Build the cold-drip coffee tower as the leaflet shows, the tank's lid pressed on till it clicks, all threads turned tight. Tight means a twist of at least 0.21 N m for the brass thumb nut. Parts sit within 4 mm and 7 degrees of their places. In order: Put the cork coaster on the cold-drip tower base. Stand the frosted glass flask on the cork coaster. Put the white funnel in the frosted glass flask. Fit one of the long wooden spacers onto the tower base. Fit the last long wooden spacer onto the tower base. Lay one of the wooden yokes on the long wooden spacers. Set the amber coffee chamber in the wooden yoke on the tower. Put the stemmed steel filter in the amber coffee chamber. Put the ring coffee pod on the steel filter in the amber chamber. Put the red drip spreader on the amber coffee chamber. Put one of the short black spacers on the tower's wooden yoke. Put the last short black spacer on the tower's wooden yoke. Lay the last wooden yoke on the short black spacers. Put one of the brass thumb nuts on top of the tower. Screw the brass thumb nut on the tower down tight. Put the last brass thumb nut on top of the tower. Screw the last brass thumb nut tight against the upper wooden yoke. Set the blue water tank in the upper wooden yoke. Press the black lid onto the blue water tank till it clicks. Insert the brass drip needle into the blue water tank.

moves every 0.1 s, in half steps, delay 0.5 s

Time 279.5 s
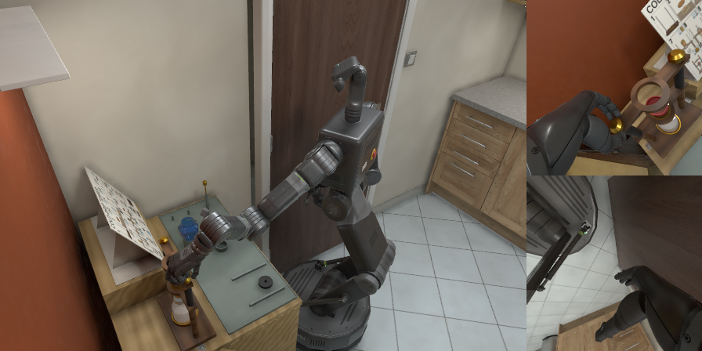C536 R585831641591542492467580550096t515488623i521606624m504606625r487607622l472604602e625774635 L438733442500600500597500526030t517477624i524433625m506431625r490458556l478458551e486731500

L499496506497466500500
L500496503l501500500
hold
Lt500496500i500504500m500504500
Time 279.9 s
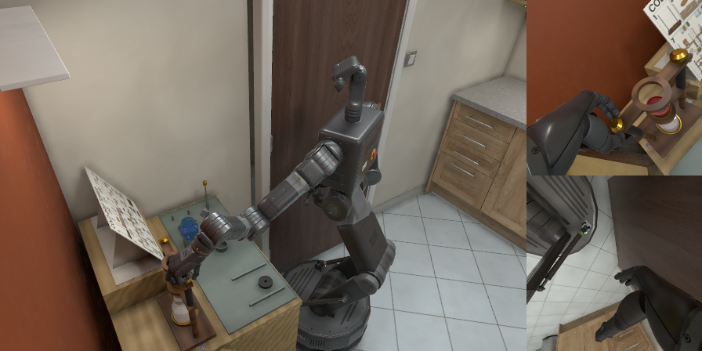C536 R585831641591542492467580550096t515488623i521606624m504606625r487607622l472604602e625774635 L438733441500600500595500531032t515476624i523430625m506430625r490460565l479461559e486732501

hold
Lt500501500i500504500m500504500
Li500504500m500504500
Lt500501500i500499500m500504500
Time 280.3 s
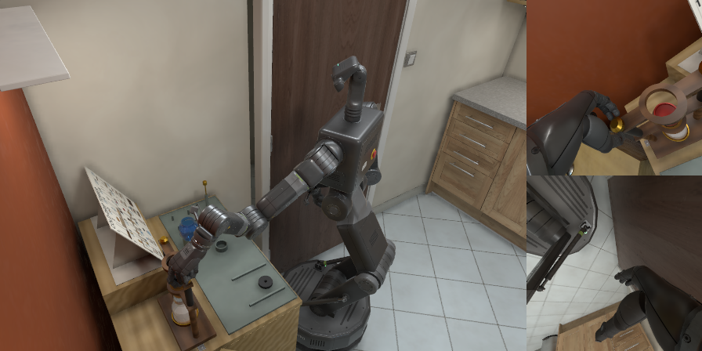C536 R585831641591542492467580550096t515488623i521606624m504606625r487607622l472604602e625774635 L438733441500600500583500555031t515476624i523430625m506430625r490460566l478461559e485734505

Lt501493499i500502499m500501499
Lt501485497i499505498m500504498r500500497l500500498
Lt501485497i499506499
L498498504500510500500t501485496i499507499m500506498r500500497l501500497
